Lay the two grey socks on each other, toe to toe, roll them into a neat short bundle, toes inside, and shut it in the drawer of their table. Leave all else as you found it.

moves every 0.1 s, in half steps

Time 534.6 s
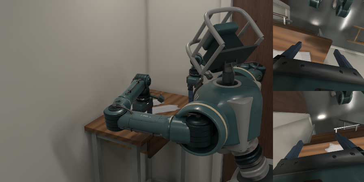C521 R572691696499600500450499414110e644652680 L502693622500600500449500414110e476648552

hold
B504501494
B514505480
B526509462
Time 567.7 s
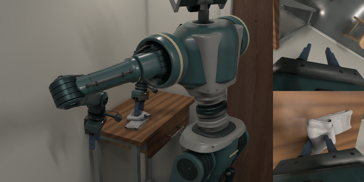C521 R496702670484594470457467416038e577639675 L452687574487598518470514406050e444601498

R496508491502500499490
R498484491517498490490
R498460491534498482490
R495452486545498479490
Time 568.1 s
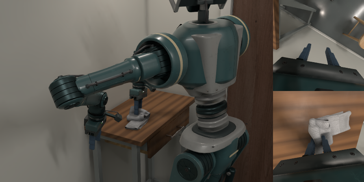C521 R495698668491598481456479413023e575637676 L452687574488598518470514406050e444601498

R493456480549496478490
R492462477550496476492
R492468477550496476500e428476483
R493476473549496478500
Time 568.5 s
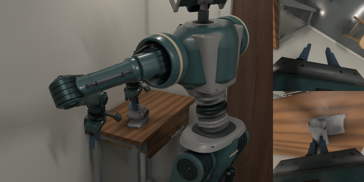C521 R494690664508598516459518411011e562632674 L452687574488598518470514406050e444601498

R491486471549496478500
R490496466549498478496
R487500463549496480500
R488506460542496482500
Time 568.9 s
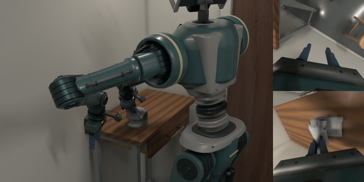C521 R491689656523581553468558425010e546632663 L452687574488598518470513406050e444601498

R488512458535498486500
R488518458525498490500
R488522460516498494500
R488524460512498495500
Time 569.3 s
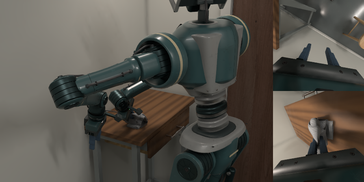C521 R489693647527570566473572436010e536634649 L452687574488598518470514406050e444601498

R491524463509498496500
R494516476507500498500
hold
hold
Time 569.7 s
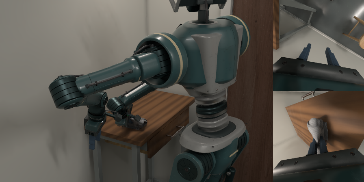C521 R488696643528566569474575439010e533635641 L452687574488598518470514406050e444601498

hold
hold
hold
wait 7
R497494495500500500534 L500500500500500500540
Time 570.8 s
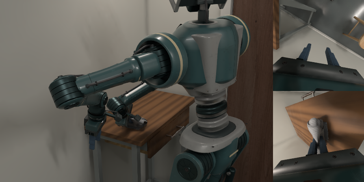C521 R488696643528567569474575439011e534635642 L452687574488598518470514406050e444601498

R495486488500498500500e490488497 L500500500500500500540
R490470477498496499500e479466503 L500500500500500500540
R490456475498490499500e472450513 L500498500500500500540
R496448491494472498500e483440547 L500498500500500500540
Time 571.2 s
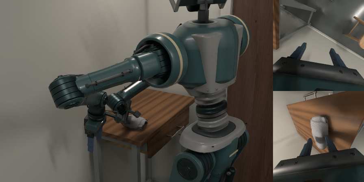C521 R486688639524567570478574436044e530629643 L452687574488598518470514406084e444601498

R510450511489456495500e500426581
R542468530487448495500e517418600
R574492540489448495500e539426603 L504498507
R598510544489452495500e562452601 L522498541499500502500
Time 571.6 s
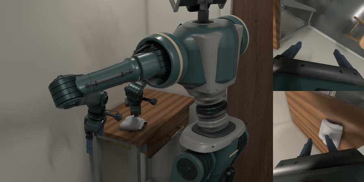C521 R497683645500572569506569428044e533614661 L453686575487598518470514405110e444601498

R606518544487454495500e576466595 L543500580497502503500
R609520543487456495500e591476588 L556500602495502503500
R607518543489456495500e601478580 L556498604495500503500
R609518541489454495500e616480572 L556498602495500503500
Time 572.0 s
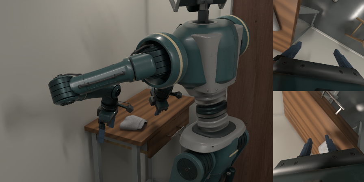C521 R516686653483578561529563428044e552608680 L463686593486598515469510405110e437608521

R610520539489454495500e648492568 L557500600495500503500
R608520537489456495500e684502557 L557500600495500503500
R604522536491458496500e703498537 L555500597
R590540526490458497500e688496510 L555498599498500501500
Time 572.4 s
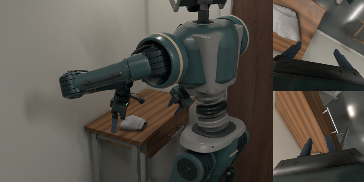C521 R541691661466583544556556438044e588606692 L476686616483598511469506405110e440614549

R573568513490456497500e654508487 L555498599495500503500
R552596499491458496500e604536474 L557500600495500503500
R534608490493464496500e561552473 L556500602495500503500
R518576488495478497500e528542480 L557500600
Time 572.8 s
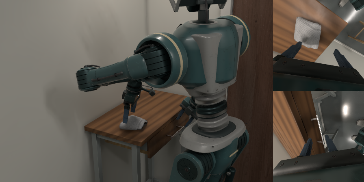C521 R551711661458586528572551453044e611612688 L487686638481598507470501405110e450617573

L554498595498502501500
R498502499 L536498561498502501500
L514500524
hold
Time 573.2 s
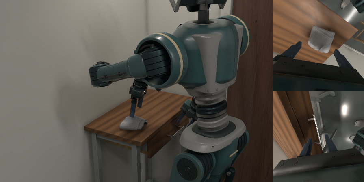C521 R551712661458587527573550454044e612615687 L494686648480598506469499405110e461618585

hold
L498500499
hold
R493512504499500502486 L505512495
R478536513e491526494 L519536484
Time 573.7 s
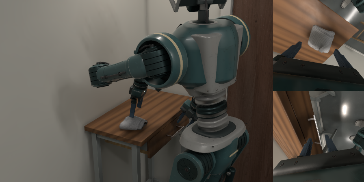C521 R551713661457586527573550453044e612615687 L494687648480598506469500405110e461618585

R470552519e489542487 L524554481
R475550518e487538488 L515554490
R479542515e481528493 L503550497
R480538511 L500550500
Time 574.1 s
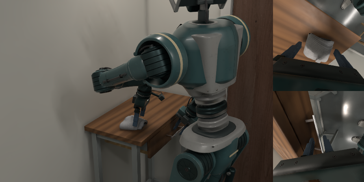C521 R546722664457586527573551453030e609623685 L497697646480598506469500405110e463624584

R483532508 L501540498
L500520500e506504502
R499504502
L500500500
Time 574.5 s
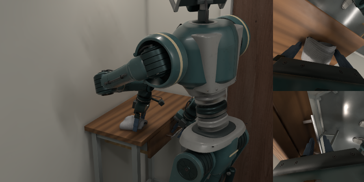C521 R543727666457586527572551453030e606625684 L497703646480598506469500405110e465626585

hold
hold
R500500500500498500470 L500500500500500500460
L500500500500500500460
L500500500500500500460
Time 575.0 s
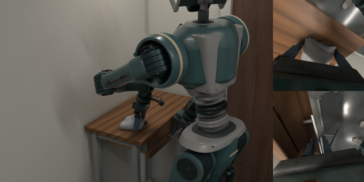C521 R543728666457586527573551454020e606625684 L497703645480598506469500405101e465626584

L500500500500500500460
L500500500500500500490
L500500500500500500490
L500500500500500500490
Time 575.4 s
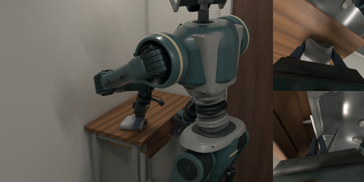C521 R544728665457586526572550453010e606625684 L497703645480598506469500405079e465626584

L500500500500500500490
L500500500500500500490
L500500500500500500490
L500500500500500500490
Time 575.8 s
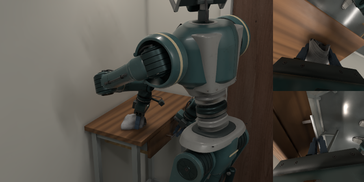C521 R544728665457586526572550453010e606625684 L497703645480598506469500405059e465626584

L500500500500500500490
L500500500500500500490
L500500500500500500490
L500500500500500500492
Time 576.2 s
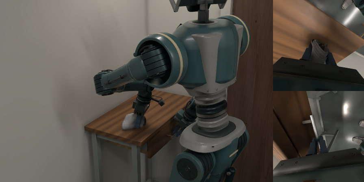C521 R544728665457586526572550453010e606625684 L497703645480598506469500405039e465626584

hold
hold
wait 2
R510498494 L502474499
R522498487 L507446496
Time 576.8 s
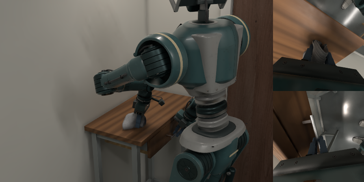C521 R544728665457586526572550453010e606625684 L497703645480598506469500405033e465625584

R535498478 L518418488
R542498474501498498500 L530412481e482462506
R542498474 L524438486
R538498475
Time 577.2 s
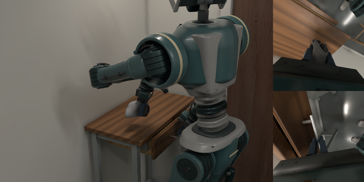C521 R549728662456586527572551453010e610626683 L502686643480598507469500405033e461619585

R530498481 L501498498
hold
hold
hold
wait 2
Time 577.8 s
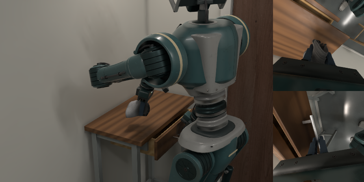C521 R551728661456586527572551453010e612626682 L502686642480598506469500405033e461619585

B497499500
B488497500
B473494500
B458492500
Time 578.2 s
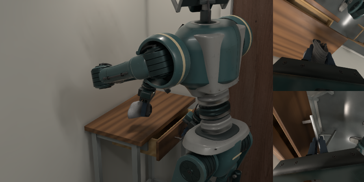C521 R555728658457586527572551453010e616626680 L505686640481598506469500405033e465619583

B448489500
B444488500
B445488500
B451490499
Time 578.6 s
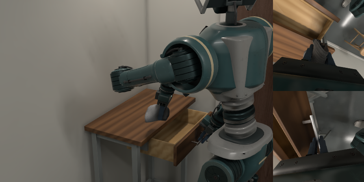C521 R575728645457586527572551453010e635626667 L526686628480598506469500405033e485619570

B462492499
B478496500
hold
hold
